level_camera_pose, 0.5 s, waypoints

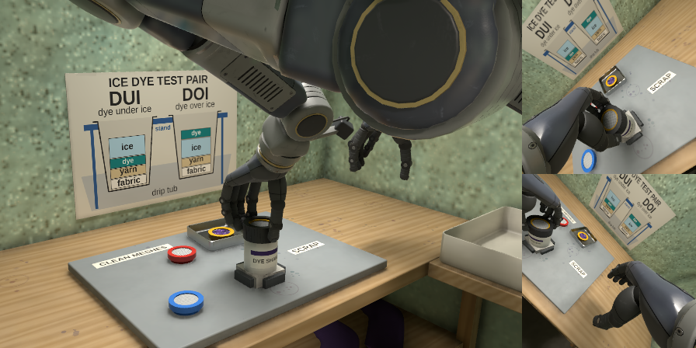R 223 222 894, -1 100 0, -82 0 58, 80, tips 15 -1 124, 21 94 125, 4 94 125, -13 95 122, -27 95 107. L 6 291 762, 0 100 -1, 55 0 -83, 51, tips 15 -14 124, 22 -81 126, 4 -79 126, -12 -72 122, -28 -74 109. Base. Camera 398, 1 26 97, 100 -2 0
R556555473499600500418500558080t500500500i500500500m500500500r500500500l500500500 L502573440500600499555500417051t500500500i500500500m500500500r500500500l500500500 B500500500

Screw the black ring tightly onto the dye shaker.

L502573440500600499485499401036t502471493i499520497m500512498r500499500
